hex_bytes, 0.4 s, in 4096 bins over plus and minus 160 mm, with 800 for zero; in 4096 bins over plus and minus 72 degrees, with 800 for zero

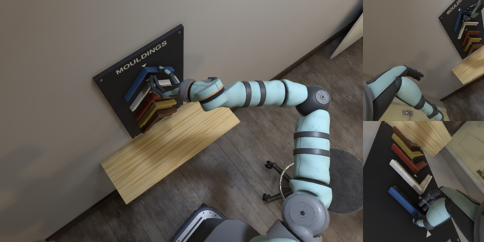R -76 738 405, -59 0 81, -58 69 -43, 24, tips 13 21 104, 18 57 105, 4 57 105. L -161 597 -156, 0 100 0, 75 0 -66, 81, tips 13 10 103, 18 -89 104, 3 -89 105. Base. Camera 1235, 0 95 33, 100 0 0

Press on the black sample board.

7FD7F84DD8008008008527FE7BE8017F886180080086C80080280B7FB800800800000800800800800800800800800800800800800
